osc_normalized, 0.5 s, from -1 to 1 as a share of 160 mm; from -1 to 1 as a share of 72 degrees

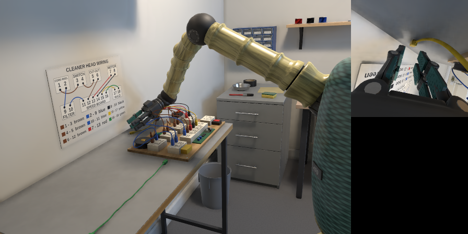R 821 -594 48, 70 59 -41, -65 76 0, 30. Camera 500 701 499, 9 -95 -31, -100 -7 -6

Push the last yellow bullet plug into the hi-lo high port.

[0.022, 0.021, -0.057, -0.011, 0.016, -0.063, 0.59]
